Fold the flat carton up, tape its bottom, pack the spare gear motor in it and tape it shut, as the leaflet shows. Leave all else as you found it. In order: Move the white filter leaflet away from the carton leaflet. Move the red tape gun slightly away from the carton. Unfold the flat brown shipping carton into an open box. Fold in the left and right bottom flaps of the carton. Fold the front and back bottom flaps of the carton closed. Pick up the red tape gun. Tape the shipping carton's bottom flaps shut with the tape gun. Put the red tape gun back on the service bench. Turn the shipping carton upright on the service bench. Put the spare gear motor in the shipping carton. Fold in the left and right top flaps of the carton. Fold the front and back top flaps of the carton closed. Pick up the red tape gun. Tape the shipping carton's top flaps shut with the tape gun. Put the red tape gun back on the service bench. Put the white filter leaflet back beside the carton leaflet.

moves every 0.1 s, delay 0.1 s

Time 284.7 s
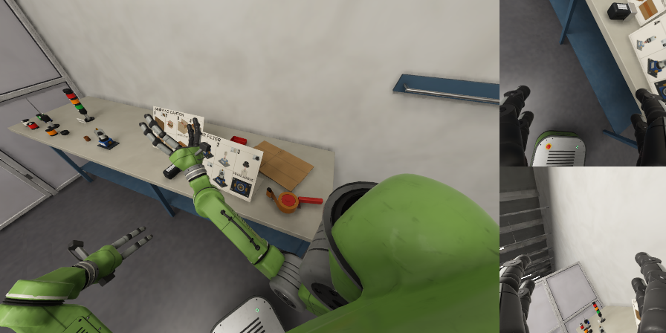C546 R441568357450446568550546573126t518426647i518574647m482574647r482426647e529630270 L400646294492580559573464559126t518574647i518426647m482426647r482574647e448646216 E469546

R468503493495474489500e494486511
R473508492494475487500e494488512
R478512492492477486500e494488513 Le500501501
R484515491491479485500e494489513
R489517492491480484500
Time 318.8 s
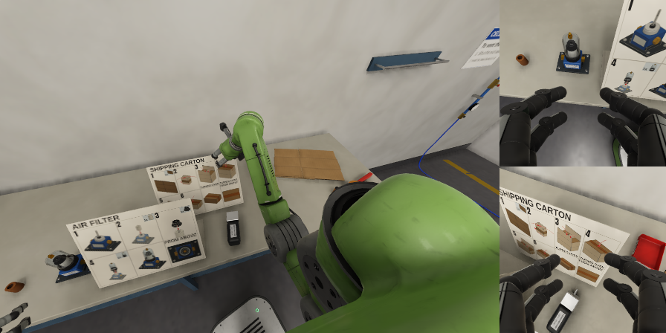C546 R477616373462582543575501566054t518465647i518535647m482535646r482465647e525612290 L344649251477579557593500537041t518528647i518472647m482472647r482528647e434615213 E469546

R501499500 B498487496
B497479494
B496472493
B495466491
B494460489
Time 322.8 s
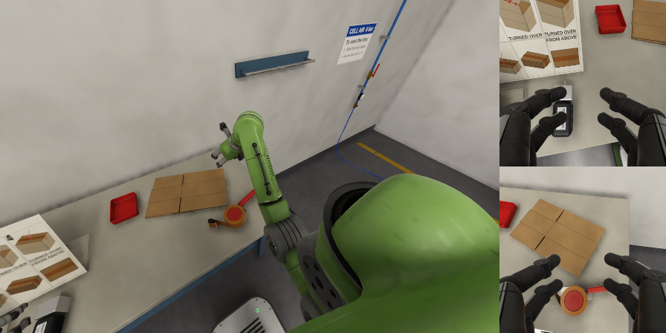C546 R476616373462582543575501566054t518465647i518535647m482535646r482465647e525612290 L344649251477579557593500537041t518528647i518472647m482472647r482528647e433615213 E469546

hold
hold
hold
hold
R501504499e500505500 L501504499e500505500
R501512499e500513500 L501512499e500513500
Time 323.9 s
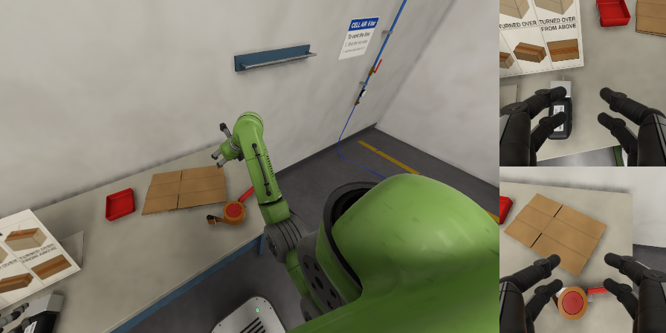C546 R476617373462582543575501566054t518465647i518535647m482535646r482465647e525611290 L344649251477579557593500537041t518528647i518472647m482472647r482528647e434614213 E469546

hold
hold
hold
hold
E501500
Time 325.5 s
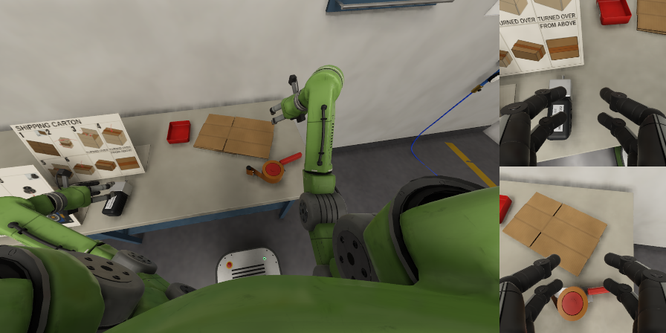C559 R533612375481582554594501533054t518465647i518535647m482535646r482465647e547607279 L364644312501579562600500499041t518528647i518472647m482472647r482528647e433610243 E491558

hold
R502502499500497499500
R503505499499494498500e502503504
R506510498498489496500e503506508 Le499501500
R507513499498485494500e504506509 Le500499500
R508516499497482493500
R508517499497482493500
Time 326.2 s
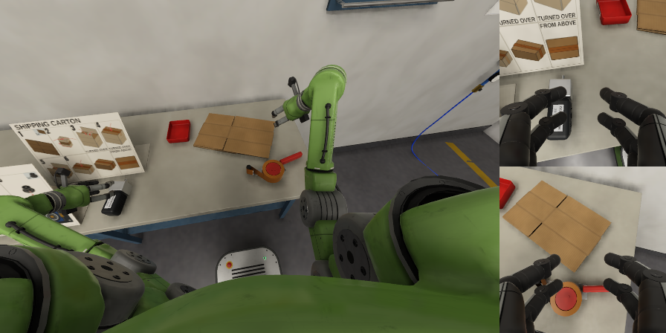C559 R535614374478584549589496546054t518465647i518535647m482535646r482465647e548608282 L364643312501579562600500499041t518528647i518472647m482472647r482528647e433609243 E491558

R509517498497482493500
R508516498497481493500
R508517499497481493500
R508517499497481492500
R508517499497482492500
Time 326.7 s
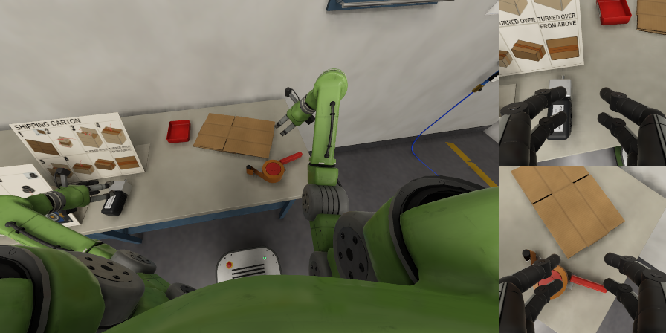C559 R539625374475590535565489575054t518465647i518535647m482535646r482465647e550608286 L364643312501579562600500499041t518528647i518472647m482472647r482528647e433609243 E491558

R507516499497482493500
R507517498497482493500
R508517498497481493500
R508516499497481492500
R508517499497482492500
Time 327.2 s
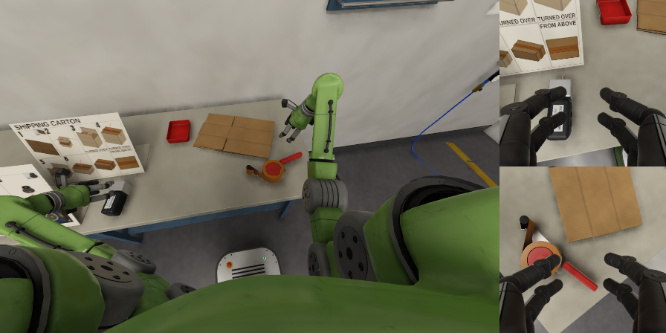C559 R542633373477595523538487591054t518465647i518535647m482535646r482465647e551608290 L364643312501579562600500499041t518528647i518472647m482472647r482528647e433609242 E491558

R507517499497482493500
R507517498497482493500
R507516498497481492500
R507517498497481492500
R507517499498482493500
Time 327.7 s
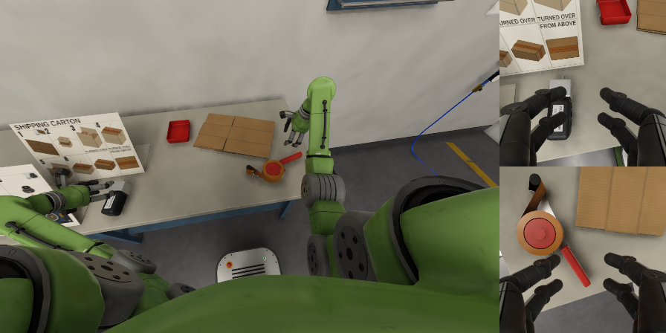C559 R546642373484598511504490599054t518465647i518535647m482535646r482465647e551609294 L364643312501579562600500499041t518528647i518472647m482472647r482528647e433609242 E491558

R507517499498482493500
R507516498497482493500
R506517498497482492500e497502504
R505521498498484493500
R505524498498487495500
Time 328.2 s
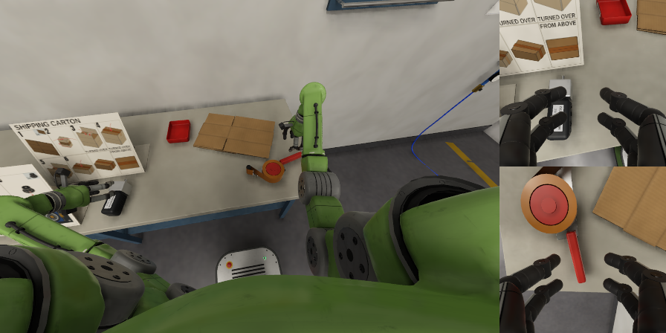C559 R550651372495600502471496596054t518465647i518535647m482535646r482465647e550612297 L364643312501579562600500499041t518528647i518472647m482472647r482528647e433609242 E491558

R503529499499492497500
R502532499
R501528499
R501519499
R500509499
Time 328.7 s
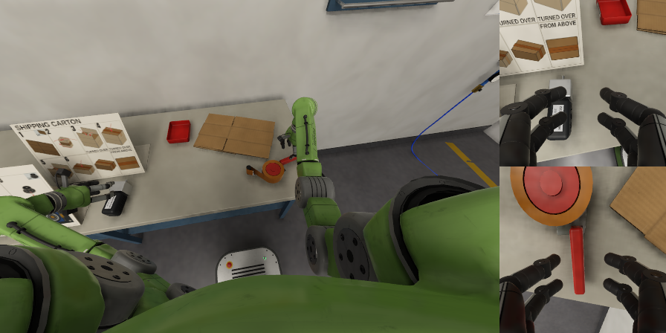C559 R551667372500600499459500591054t518465647i518535647m482535646r482465647e549619296 L364644312501579562600500499041t518528647i518472647m482472647r482528647e433609242 E491558

hold
hold
hold
R500502498
R499506496500499500500t500503500i500497500m500498501r500503500
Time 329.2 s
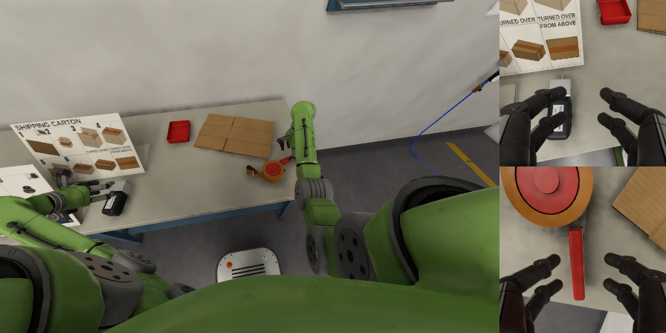C559 R551669372500600500459500591054t518465647i518535647m482535646r482465647e549620296 L364644312501579562600500499041t518528647i518472647m482472647r482528647e433609242 E491558

R498512493t500505500i500495500m500495501r500505500
R497515492500499500500t500505500i500495500m500495500r500505500
R498518494500499500500t500506500i500495500m500494500r500505500
R499517497t500506500i500495500m500494500r500505500
R500517498t500506500i500495500m500495500r500505500
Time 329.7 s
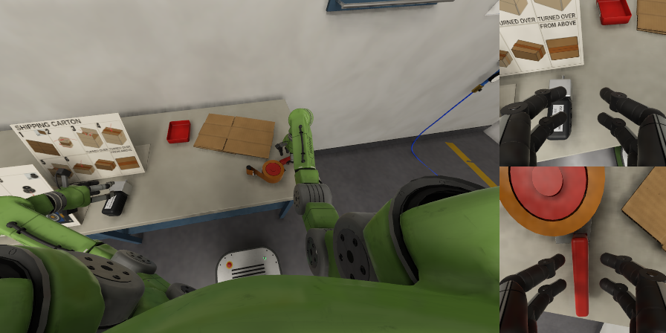C559 R550676369500600500457500590041t518472647i518529647m482529647r482470647e549623293 L364644312501579562600500499041t518528647i518472647m482472647r482528647e433609242 E491558

R501515499t500506500i500495500m500494500r500505500
R501511499t500506500i500495500m500494500r500505500
R501507499t500506500i500495500m500494500r500505500
Rt500506500i500495500m500494500r500505500
Rt500500499i500495500m500494500r500505500
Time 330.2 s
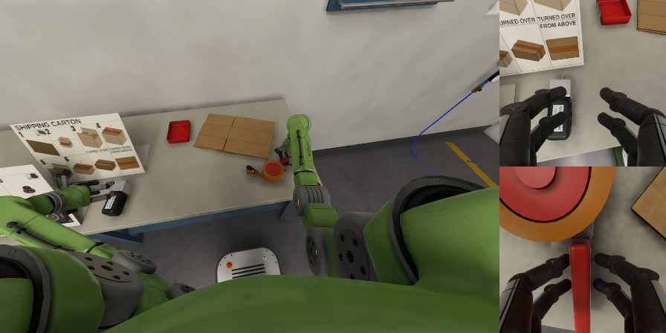C559 R550683369500600500457500590025t518481647i518522647m482520647r482478647e549625292 L364644312501579562600500499041t518528647i518472647m482472647r482528647e433609242 E491558

Ri500495500m500494500r500505500
Rt500498500i500495500m500499500r500505500
Ri500495500m500500499r500502500
Ri500498499m500497499r500502499
Rt500513495i500480491m500478491r500521491
Rt500526487i500464478m500462478r500537478
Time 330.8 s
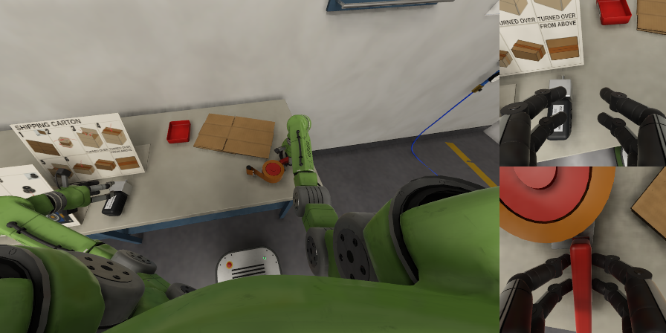C559 R550683369500600500457500590021t518480647i518517647m482518647r482482647e549626292 L364644312501579562600500499041t518528647i518472647m482472647r482528647e433609242 E491558

Rt500533480i500455467m500453466r500547466
R500499499t500532481i500456468m500455467r500547467
Rt500531482i500456469m500455468r500546468
hold
Rr500546469
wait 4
R500498499
hold
hold
hold
R501495499
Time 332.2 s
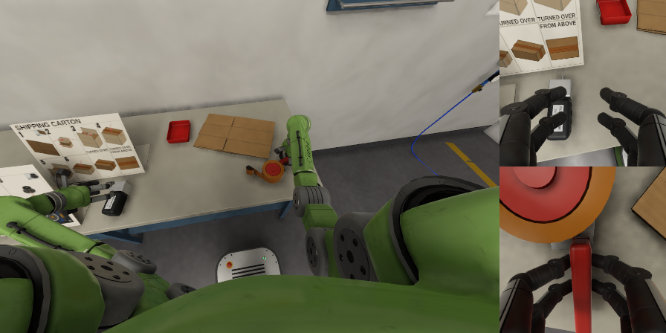C559 R550683369500600500457500590015t518483645i518514645m482514646r482484646e548626292 L364644312501579562600500499041t518528647i518472647m482472647r482528647e433609242 E491558

R501491499
R501485500500499500500
R500482500500498500500
R501483501500494501500
R503487502499490501500
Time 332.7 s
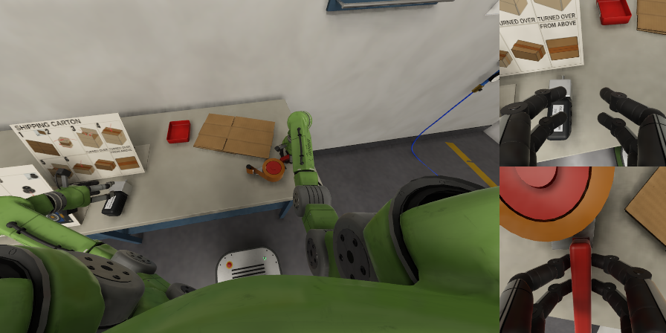C559 R550677369501600501454499589015t518483645i518514646m482514646r482483646e548624292 L364644312501579562600500499041t518528647i518472647m482472647r482528647e433609242 E491558

R504492504499485501500
R504496505498482501500
R505498505498481501500
R505498505499481501500
R505498505499480501500
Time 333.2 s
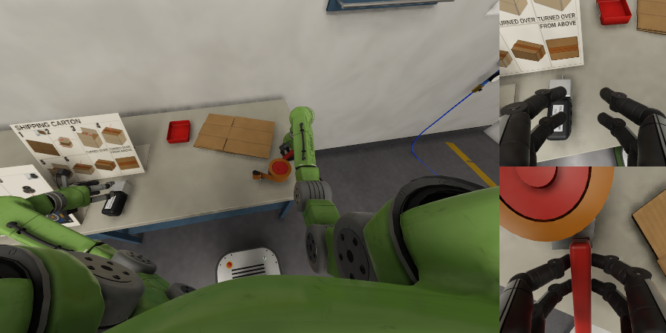C559 R552675372501600500432500573015t518483645i518514645m482514646r482483646e549623295 L364644312501579562600500499041t518528647i518472647m482472647r482528647e433609242 E491558

R504498505499480501500
R504498505499481501500
R505499505499481501500
R505498505499481501500
R505498505499481500500
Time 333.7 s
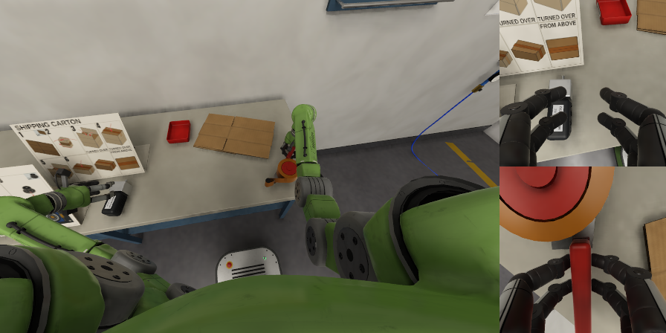C559 R554675375500600500411500545015t518483645i518514645m482514646r482483646e550622298 L364644312501579562600500499041t518528647i518472647m482472647r482528647e433609242 E491558

R505498505500481500500
R505498504500480500500
R505498504499480500500
R504498505499481500500
R504498506499481500500
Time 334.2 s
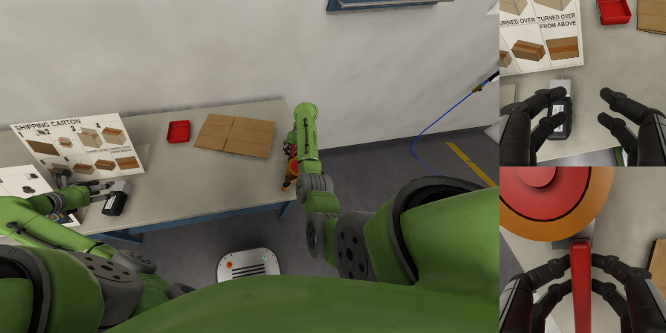C559 R556675378500600500401500511015t518483645i518514645m482514646r482483646e551622301 L364644312501579562600500499041t518528647i518472647m482472647r482528647e433609242 E491558

R504499505499481500500
R504500504499484500500
R503502502499487500500
R502506501499492500500
R501509500
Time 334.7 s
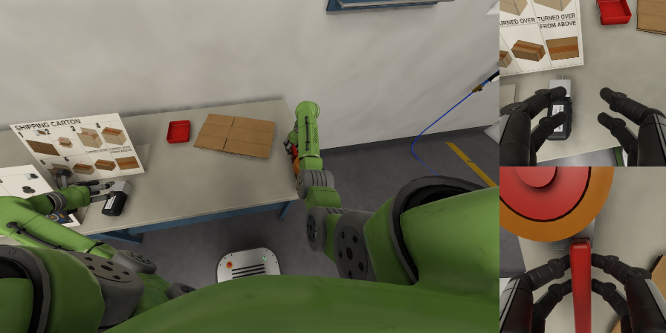C559 R558677381499600500402499482015t518483645i518514645m482514646r482483646e552621304 L364644312501579562600500499041t518528647i518472647m482472647r482528647e433609242 E491558

R501511499
R500511498
R500508498
R500504498
R500500499
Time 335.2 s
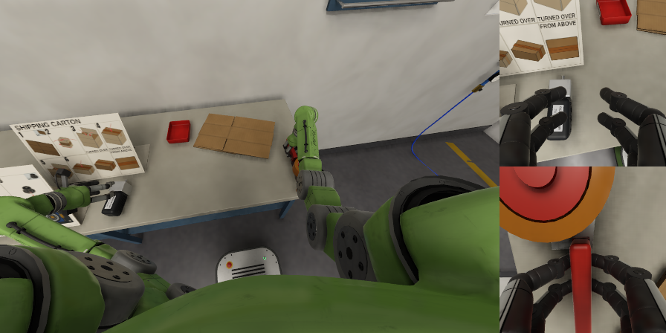C559 R558682381499600500402499481015t518483645i518514645m482514646r482483646e552622304 L364644312501579562600500499041t518528647i518472647m482472647r482528647e433609242 E491558

hold
R500499499
hold
R500500499501499499500t500524488i500465479m500463478r500537479
Rt500508497i500487495m500486495r500514495
Rt500499500i500500501m500500501r500500501
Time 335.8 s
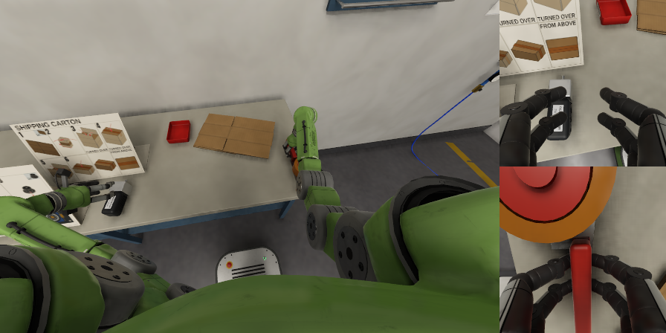C559 R558683381500600501402500481015t518483645i518515646m482514646r482483646e552622304 L364644312501579562600500499041t518528647i518472647m482472647r482528647e433609242 E491558

Rt500499500i500501500m500501500r500499500
Rt500499499i500501499m500501499r500499499
Rt500499499i500501499m500501499r500499499
Rt500495500i500507500m500507500r500495500
Rt500487501i500515500m500516500r500488500
Rt500485501i500518500m500518500r500485500
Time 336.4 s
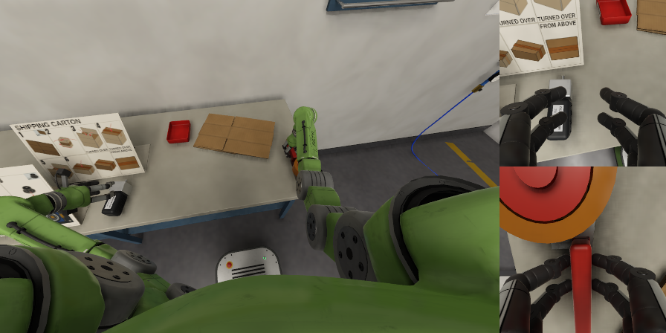C559 R558683381500600501402500481023t518479645i518519646m482518646r482479646e552622304 L364644312501579562600500499041t518528647i518472647m482472647r482528647e433609242 E491558

Rt500490501i500512500m500512500r500489500
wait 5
Ri500501501
hold
hold
R501498499
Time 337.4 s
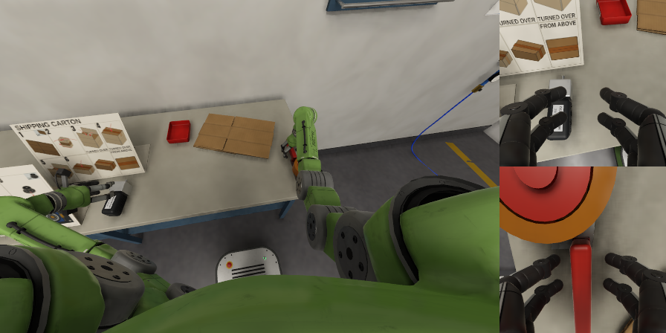C559 R558683381500600501402500481055t518465647i518536647m482535646r482465646e552622304 L364644312501579562600500499041t518528647i518472647m482472647r482528647e433609242 E491558

R501493499
R501486499
R500475499e500496502
R500467499e500493504
R499462500500502500500e500491506
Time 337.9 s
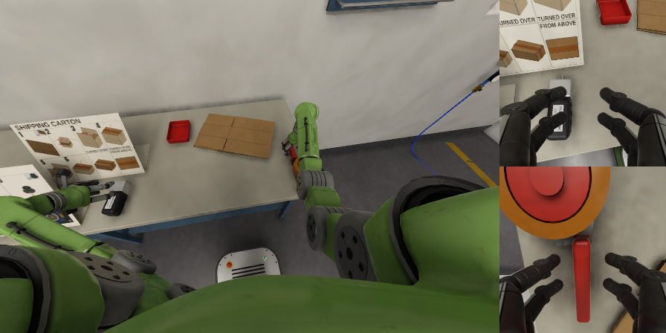C559 R558676381500600501402500481055t518465647i518536647m482535646r482465646e552621304 L364643312501579562600500499041t518528647i518472647m482472647r482528647e433609242 E491558

R498464500500506500500t500503500i500497500m500497500r500503500
R494473501502513500500t500505500i500495500m500495500r500505500
R491483502503520500500t500505500i500495500
R488491502504526499500t500505500i500494500m500495500r500505500
R486495503504529499500t500509498i500487497m500488497r500512497
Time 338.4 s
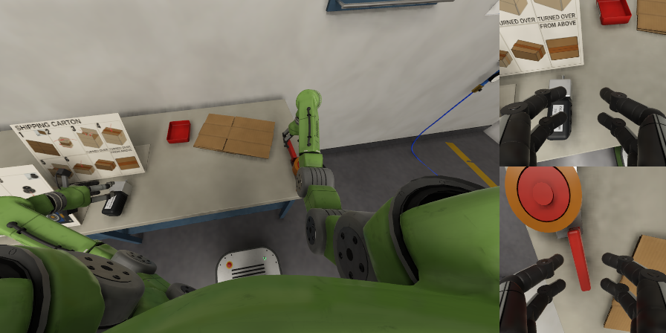C559 R556662382501600504400501502046t518470647i518531647m482531646r482469647e551618305 L364644312501579562600500499041t518528647i518472647m482472647r482528647e433610242 E491558

R486497503505530499500t500502500i500498500m500498500r500502500
R486497503505530500500i500501500 L501499500
R486496502506530500500t500497501e495498499 L506500505e501507501
R486496502507530501500e495498498 L513500513501501500500e503513502
R486497502508530501500 L523501524503503500500
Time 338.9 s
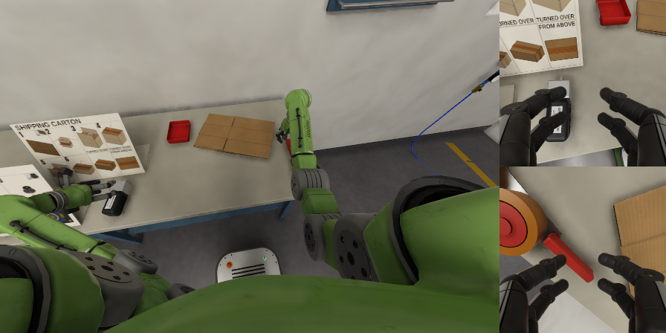C559 R548661384506599511415500553039t518473647i518528646m482528646r482472646e547617303 L366644313501579562600500499041t518528647i518472647m482472647r482528647e433610242 E491558

R486497503508529502500 L530500534504504500500
R486497503508529502500 L536501540504504499500
R487497503509529503500 L537501541504503499500
R486496503510529504500 L538501542505503499500
R486496502510528505500 L538502542505504500500
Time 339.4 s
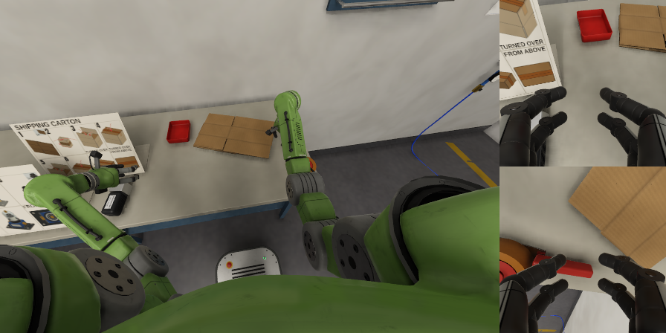C559 R540659387512597522459484590039t518472647i518528646m482528646r482472646e542618299 L384644335506574567600499492041t518528647i518472647m482472647r482528647e438614244 E491558

R486496502510528505500 L538501542505504500500
R486497502511528505500 L537501541505504499500
R485497503511528506500 L537501542505504499500
R485496503512528507500 L538501542504504500500
R485497503512527508500 L538501542504504500500
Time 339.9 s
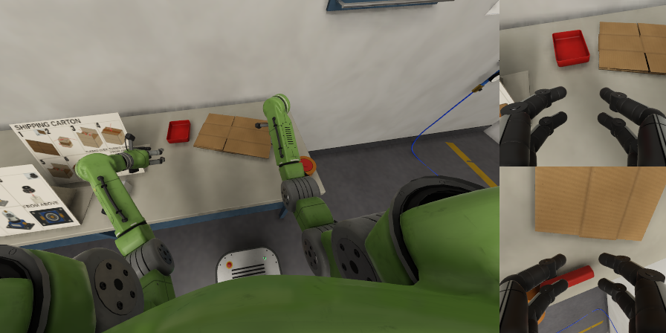C559 R532657389516593533509465593040t518472647i518528646m482528646r482472646e538619295 L403646357511570571599500485041t518528647i518472647m482472647r482528647e440616250 E491558

R486497503513526509500 L537501542505504499500
R486497503513526510500 L536502541505503499500
R485497502513526511500 L536503540504503500500
R485496502514525512500 L533507536503502500500
R485497502514524512500 L530511533
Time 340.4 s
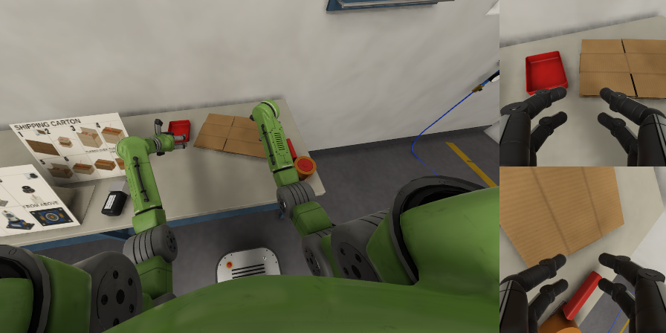C559 R525656391518588545551453572040t518472647i518528646m482528646r482472646e536621292 L420647376515566574598500480041t518528647i518472647m482472647r482528647e440617258 E491558

R486497502514524513500 L527515530502501500500
R485496503514523515500 L526516529
R485497503514522515500 L525517529
R485498503514521516500 L526516529
R485497503515521517500 L526516528
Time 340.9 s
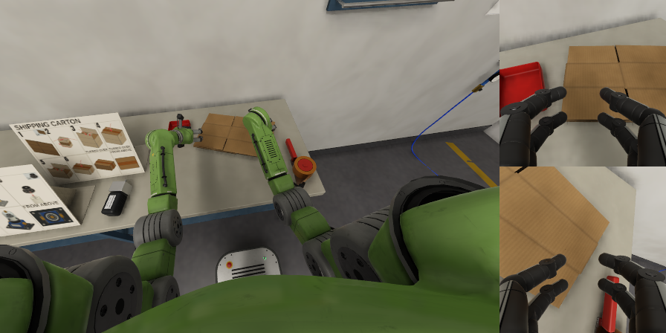C559 R518654393519580558585457531040t518472647i518528646m482528646r482472646e533624288 L434655392516564575598500479041t518528647i518472647m482472647r482528647e442617269 E491558

R485496503515520518500 L525516528
R486497502514519519500 L524516527
R486498502514518520500e499502496 L523515526e506499527
R487501502513516518500 L518511520
R488507502512514515500 L512507513
